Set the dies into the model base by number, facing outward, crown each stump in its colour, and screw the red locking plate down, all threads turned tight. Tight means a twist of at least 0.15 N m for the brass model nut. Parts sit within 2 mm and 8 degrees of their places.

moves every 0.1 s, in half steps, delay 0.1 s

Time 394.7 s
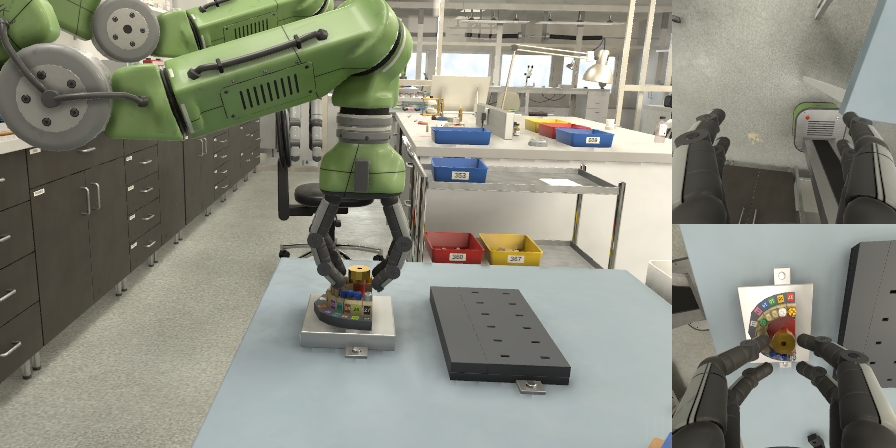C513 R510555426500600500600500505029t519477647i518523646m482522647r482478646e437507408 L488535541500600500508500400126t518574647i518426647m482426647r482574647e419487509

R514498510500376500500
R511498513500376500500
R508498515501374498500
R504498516500374500500e509498507
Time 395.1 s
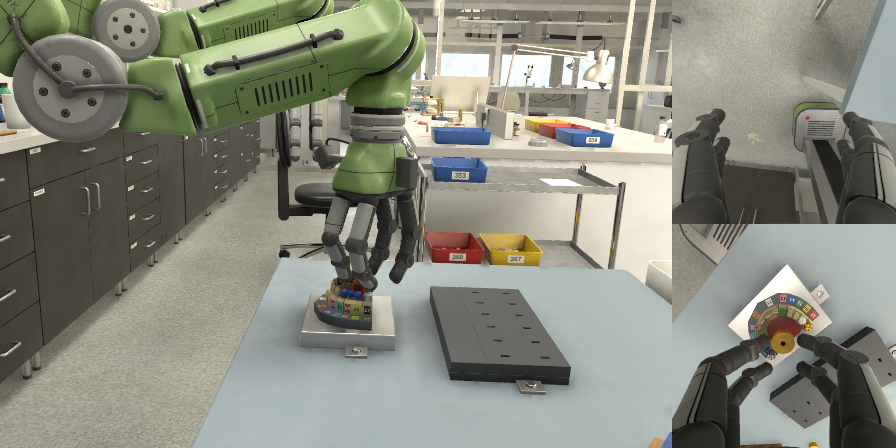C513 R514555428500600500560501580029t519477647i518523646m482522647r482478646e440505409 L488535541500600500508500400126t518574647i518426647m482426647r482574647e419487509

R499498518500376500500e507498506
R497498518500376500500e502498507
R493498517502374501500e498496506
R487500515500374500500e496500505
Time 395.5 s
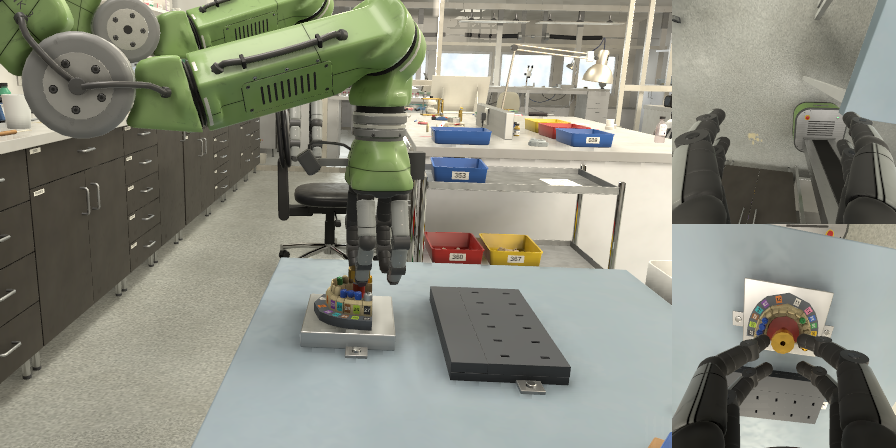C513 R514555431500600500476501597029t519477647i518523646m482522647r482478646e441504411 L488535541500600500508500400126t518574647i518426647m482426647r482574647e419487509

R484500512500376500500
R483500510500376500500
R480498505500374500500
R479498502500374500500
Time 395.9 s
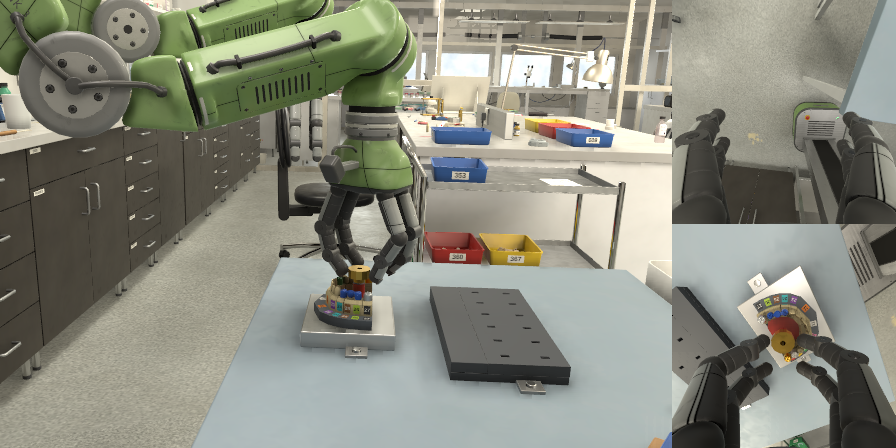C513 R512556434500600500410500543029t519477647i518523646m482522647r482478646e439504411 L488535541500600500508500400126t518574647i518426647m482426647r482574647e419487509

R480498496500374500500
R481500493500376500500
R482500489502376501500
R483500487502374501500
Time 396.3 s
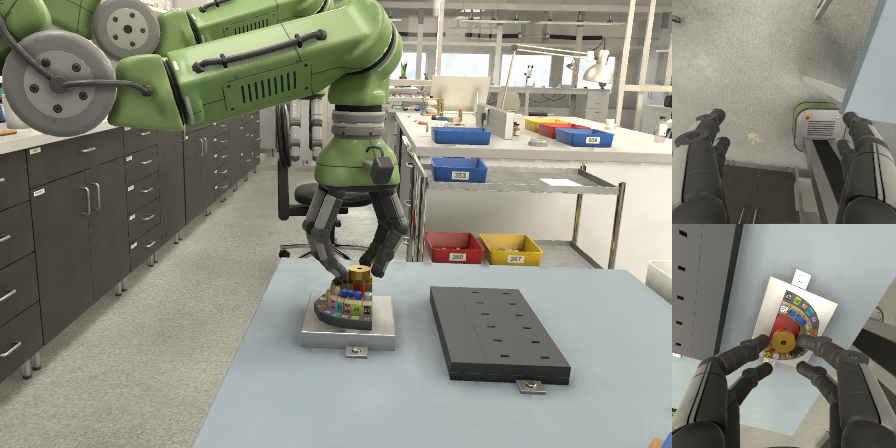C513 R508555434500600500410500457029t519477647i518523646m482522647r482478646e436504410 L488535541500600500508500400126t518574647i518426647m482426647r482574647e419487509

R486498484500374500500
R491498481500376500500
R495498480500376500500
R497500481500384500500
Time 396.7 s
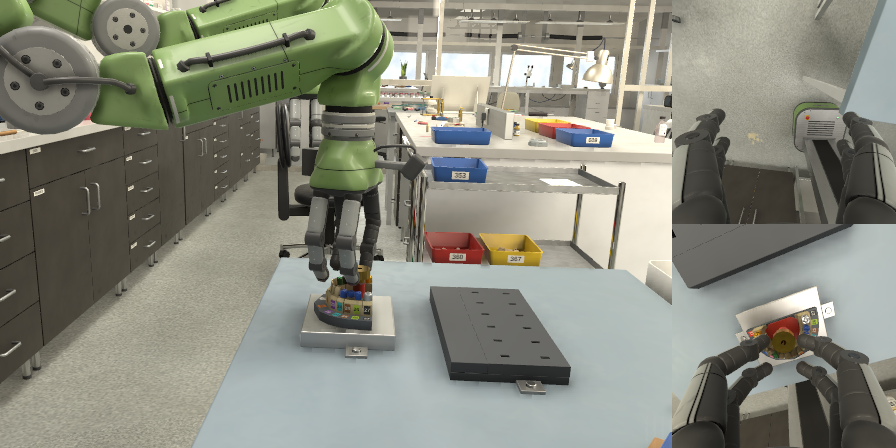C513 R506555431500600500476500403029t519477647i518523646m482522647r482478646e433503409 L488535541500600500508500400126t518574647i518426647m482426647r482574647e419487509

R500498485500408500500
R501498490500438500500
R501498496500470500500
R499500498500490500500
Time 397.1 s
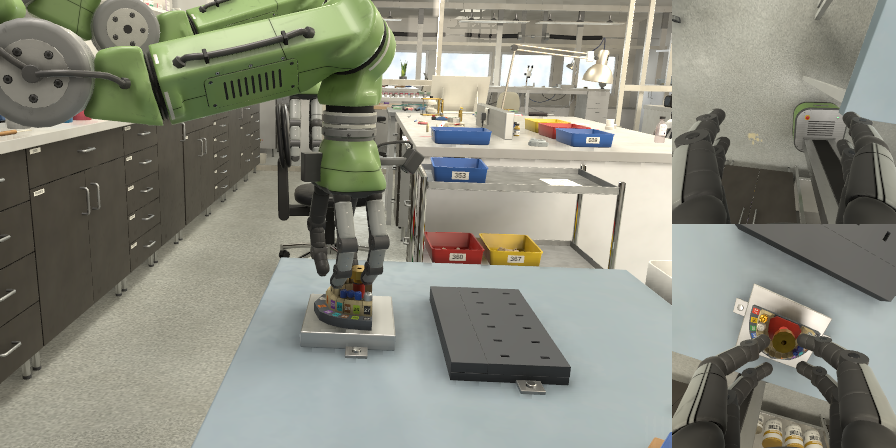C513 R506555428500600500541500409029t519477647i518523646m482522647r482478646e432502408 L488535541500600500508500400126t518574647i518426647m482426647r482574647e419487509

hold
hold
Rt500505500i500496500m500495500r500504500
Rm500494500
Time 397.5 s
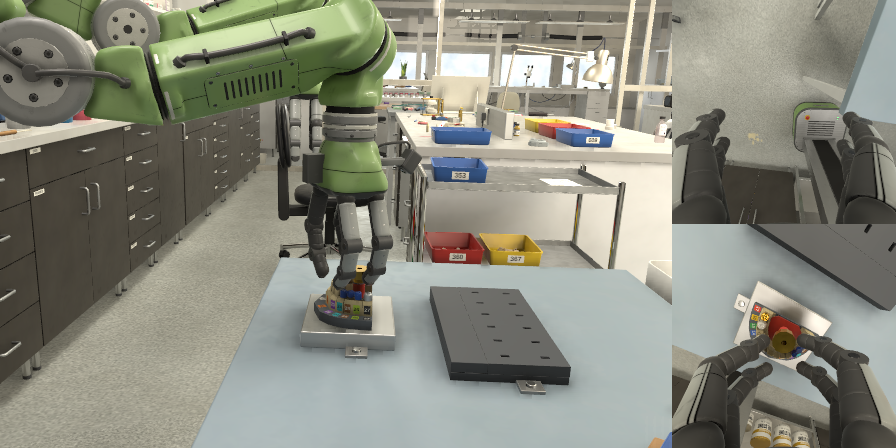C513 R506555428500600500545500411029t519477647i518522646m482522647r482478646e432502408 L488535541500600500508500400126t518574647i518426647m482426647r482574647e419487509

Rt500505500i500495500r500504500
Rt500501500i500499500m500495500r500504500
Ri500501500r500504501
Rt500508497i500489496m500490496r500509497
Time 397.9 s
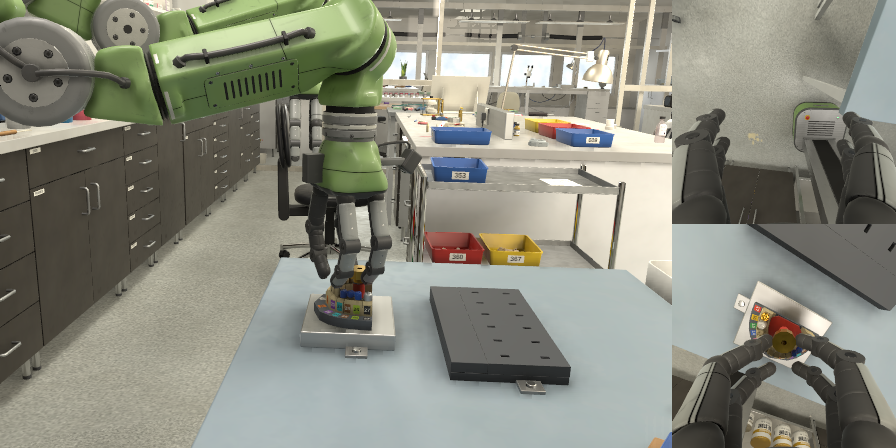C513 R506555428500600500545500411023t519481647i518520647m482516647r482483646e432502408 L488535541500600500508500400126t518574647i518426647m482426647r482574647e419487509

Rt500518493i500475490m500477489r500521490
Rt500526487i500464481m500468480r500531481
R498498499501510498500i500466482m500476485r500524486
R497498503501536498500t500525488i500467483m500480488r500521488
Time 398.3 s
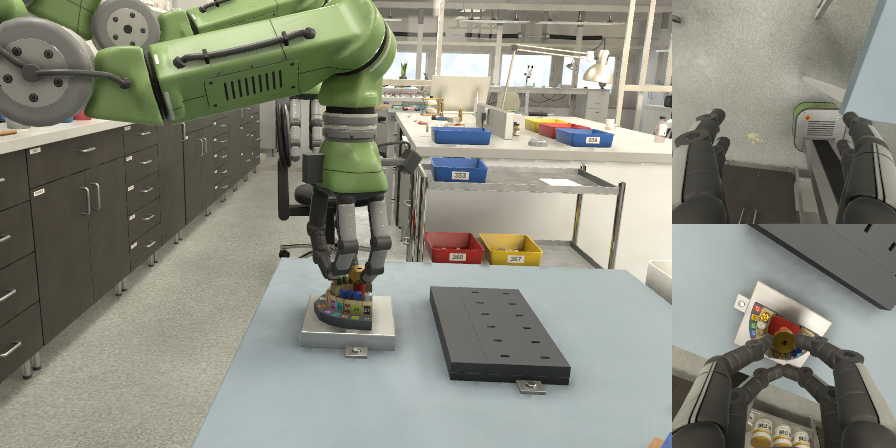C513 R506555428500600500544500410019t519483646i518518646m482504641r482494642e432502408 L488535541500600500508500400126t518574647i518426647m482426647r482574647e419487509

R495498509500564500500t500524489i500468484m500481490r500520490
R496498513500592500500r500519490
R500498515500608500500t500523490m500481490
R502498515500614500500t500522490i500469485m500482490r500518490
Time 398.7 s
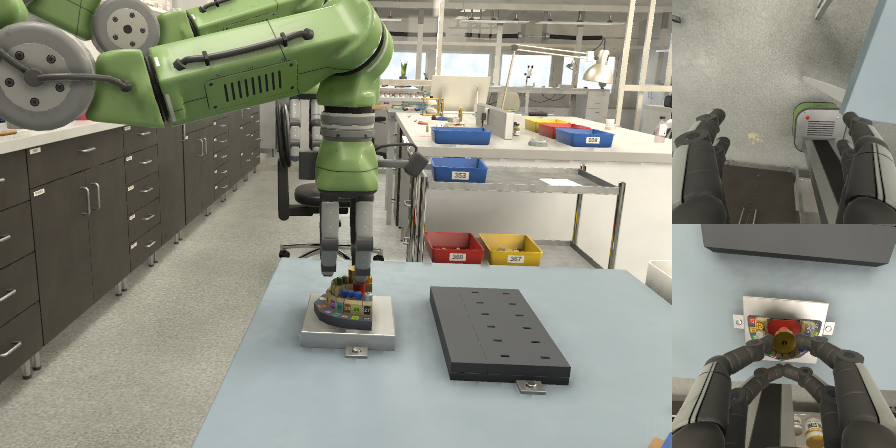C513 R506556430500600500496500400019t519483646i518518646m482504642r482494642e432503408 L488535541500600500508500400126t518574647i518426647m482426647r482574647e419487509

R504498514500616500500t500521491i500471487m500484491r500516492
R509498513500616500500t500520491i500472488m500485492r500515492
R511498512500616500500i500473488m500486492
R512498508501618498500t500519492i500474488m500487493r500514493
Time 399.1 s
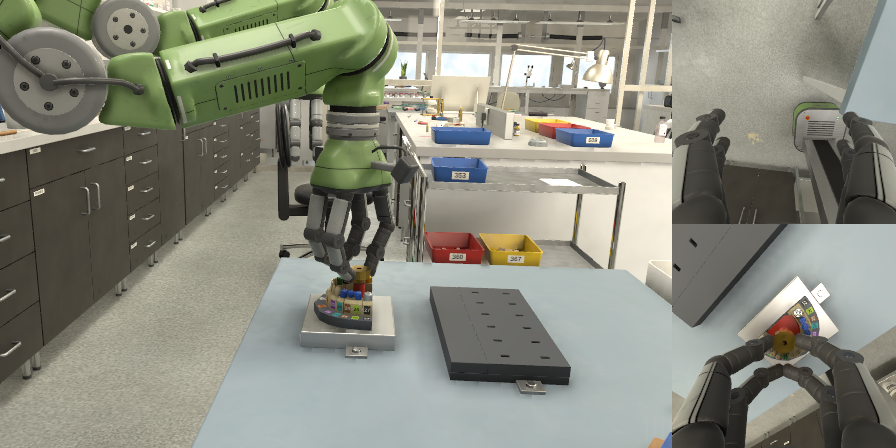C513 R507555434500600500424500435019t518483646i518518646m482504642r482493643e434504410 L488535541500600500508500400126t518574647i518426647m482426647r482574647e419487509

R513500504501618498500i500474489r500513494
R515500500500618500500t500518493i500475489m500488494
R515498498500616500500r500512494
R514500494500616500500i500476490
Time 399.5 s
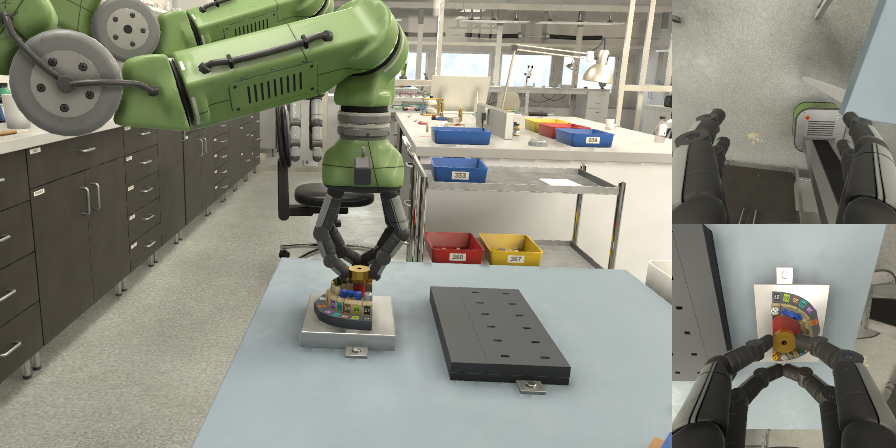C513 R511556434500600500401500512019t518483647i518518646m482504642r482493643e437504411 L488535541500600500508500400126t518574647i518426647m482426647r482574647e419487509

R513500491500616500500t500517493i500477491m500489495r500511495
R510498488500616500500t500516493i500478491m500490495r500510495
R508500486500616500500i500479492m500491496r500509496
R505500483500616500500t500515494
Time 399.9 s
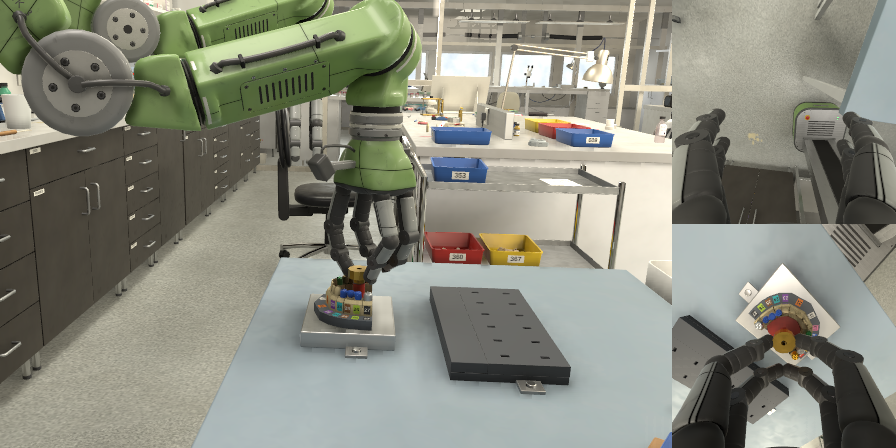C513 R514556433500600500440500580019t518483647i518518646m482504643r482493643e440504411 L488535541500600500508500400126t518574647i518426647m482426647r482574647e419487509

R501500482500618500500
R499500483500618500500m500491496
R495500482500616500500
R492500483500616500500i499480492m500492496r500508496
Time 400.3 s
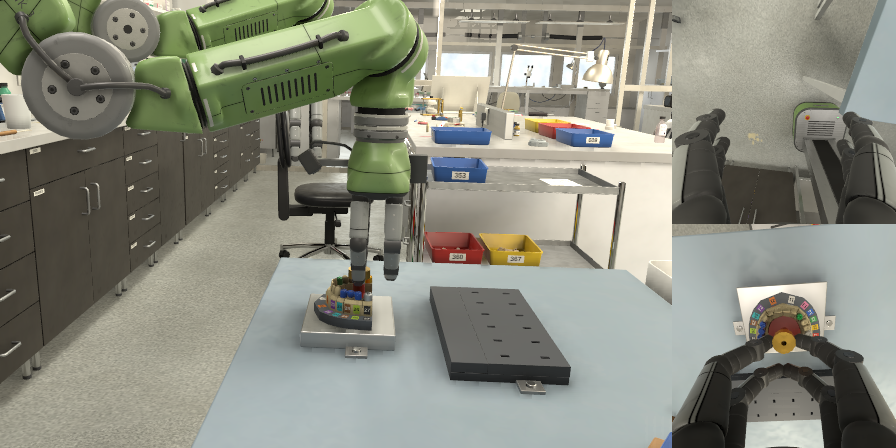C513 R515556429500600500519500598019t518483647i518518646m482505643r482493643e441505410 L488535541500600500508500400126t518574647i518426647m482426647r482574647e419487509

R488500484500616500500
R485500487500616500500i499481492
R484500489500616500500t501514494i499481492
R481500493500618500500i499481492
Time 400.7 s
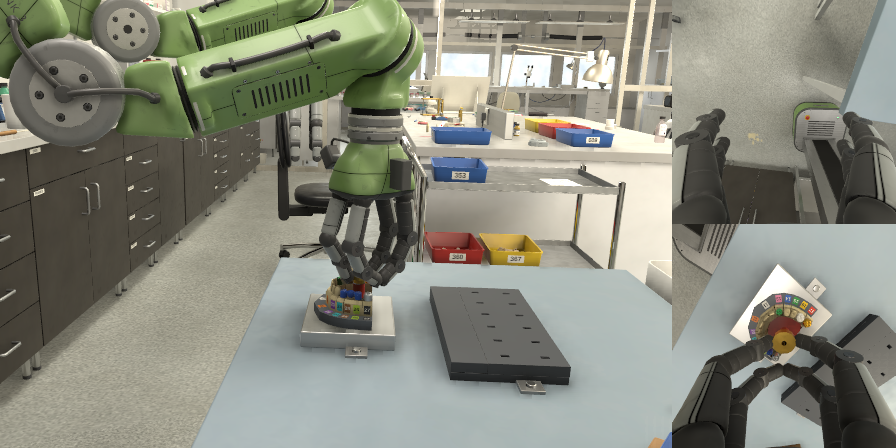C513 R512556426500600500584500554019t518483647i518518646m482505643r482493643e439506409 L488535541500600500508500400126t518574647i518426647m482426647r482574647e419487509

R480500496498618499500i499480492
R481500501498616499500
R482500503500604500500t500516493i499479491m500491495r500509495
R487500503500578500500t500516494i499478491r500510495
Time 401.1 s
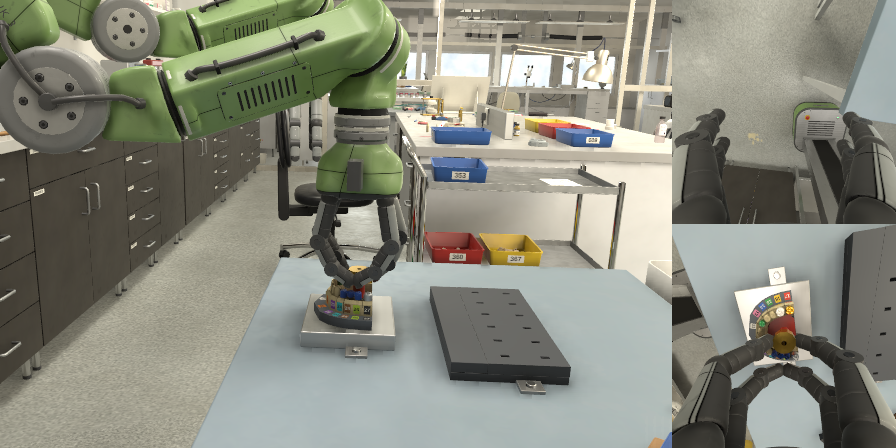C513 R509556426500600500597500475019t519483647i518518646m482504643r482493643e436508408 L488535541500600500508500400126t518574647i518426647m482426647r482574647e419487509

R493500502500550500500i499478491m500490495
R496500501500526500500t500516493i499477491r500511495
R498498499500510500500i499478491
hold
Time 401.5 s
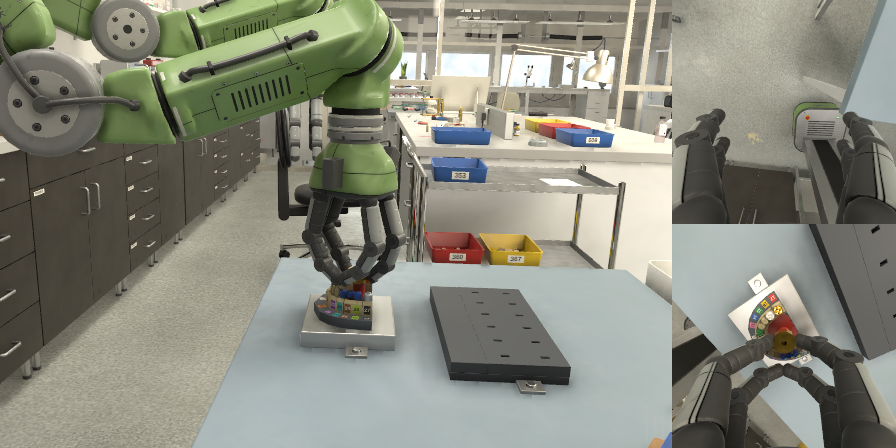C513 R508556426500600500584500446019t519483647i518518646m482504643r482493643e434509408 L488535541500600500508500400126t518574647i518426647m482426647r482574647e419487509

hold
R498500499t500512495i499483493m500492496r500508496
Rt500504499i500494499m500497499r500503499
Rt500499500i500501500m500501500r500499500
Rt500499500i500501500m500501500r500499500
Rt500498500i500502500m500502500r500498500
Rt500498500i500502500m500502500r500498500
Rt500495500i500505500m500507501r500493501
Rt500497500i500504500m500512502r500491502
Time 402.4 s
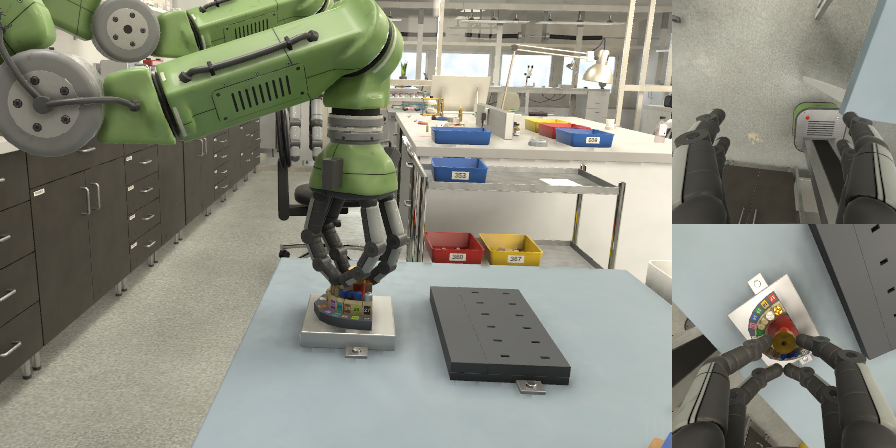C513 R508556426500600500584500446025t518480647i518521647m482507643r482490643e434509408 L488535541500600500508500400126t518574647i518426647m482426647r482574647e419487509

Ri500501500m500513503r500490503
Ri500499500m500510502r500493502
R499498498500496500500i500498500r500495502
R503498497500474500500m500503501r500497501
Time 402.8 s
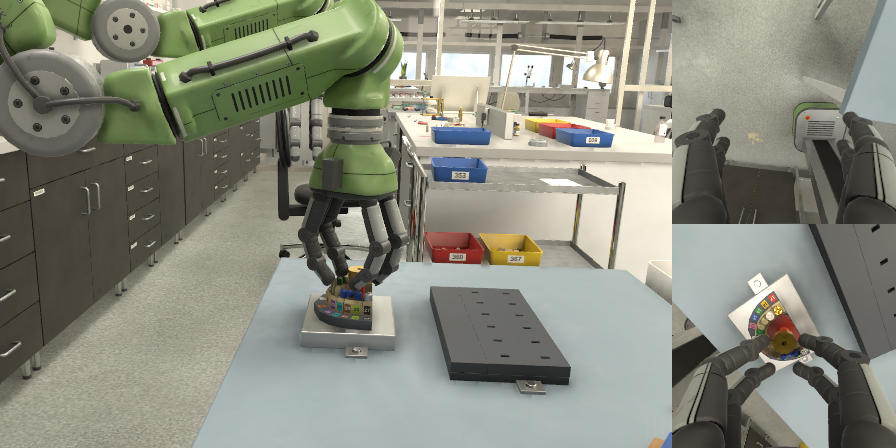C513 R508556426500600500584500446031t518477647i518524647m482519646r482481646e434509408 L488535541500600500508500400126t518574647i518426647m482426647r482574647e419487509

R507498496500446500500e510504501 Le502498501
R512498495500416500500r500499500
R514498496500394500500
R515498498502384501500
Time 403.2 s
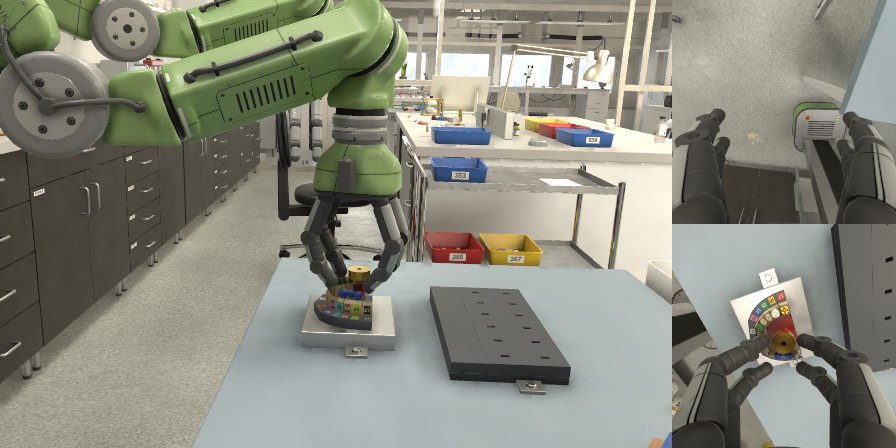C513 R509556426500600500597500477030t518477647i518523647m482522647r482478647e436509408 L488535541500600500508500400126t518574647i518426647m482426647r482574647e419487509

R516498502502384501500
R515498506501384498500
R514498510501382498500
R509500513500384500500
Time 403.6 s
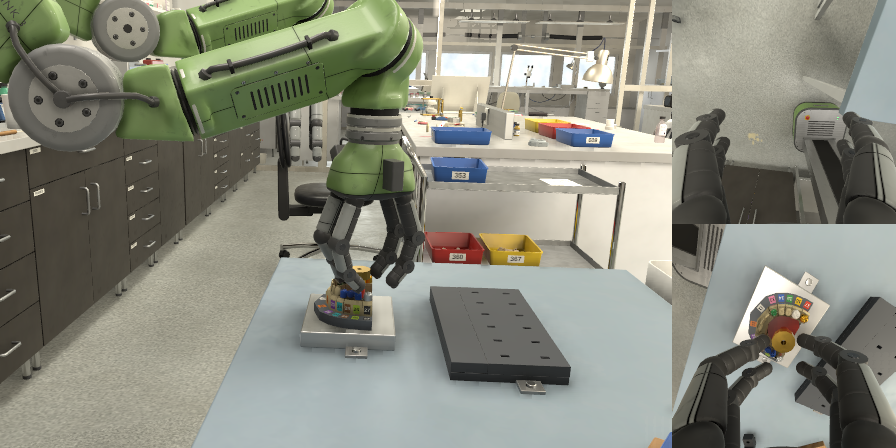C513 R513556426500600500583500556030t518477647i518523647m482522647r482478647e439507409 L488535541500600500508500400126t518574647i518426647m482426647r482574647e419487509

R508498515500384500500
R504498516500384500500
R500498515500382500500
R496500515501382498500
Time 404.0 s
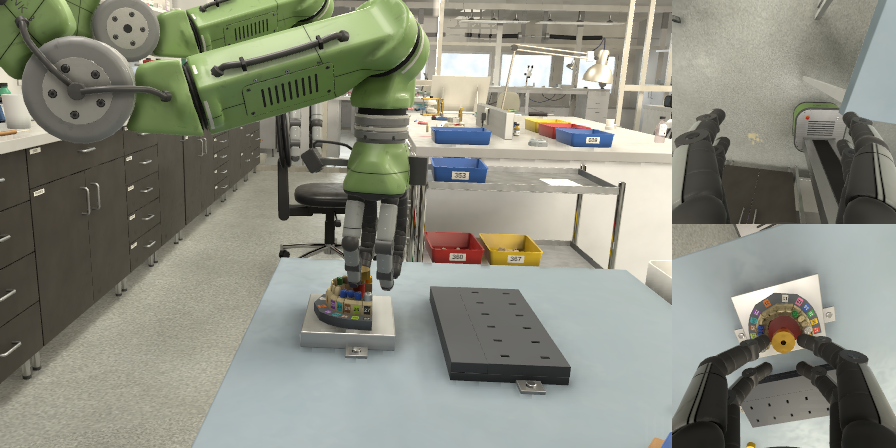C513 R515556429499600500516500599030t518477647i518522647m482522647r482478647e441505410 L488535541500600500508500400126t518574647i518426647m482426647r482574647e419487509

R493498517501384498500
R489498516500384500500
R486498513500384500500
R483500510500384500500
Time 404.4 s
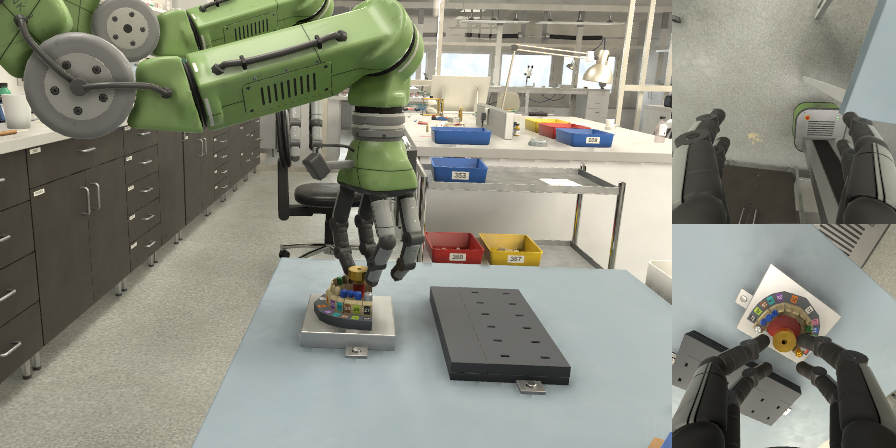C513 R514555433500600500438500578030t518477647i518522647m482522647r482478647e441505411 L488535541500600500508500400126t518574647i518426647m482426647r482574647e419487509

R481500507500384500500
R482498503500382500500
R482498499500382500500
R481498495500384500500
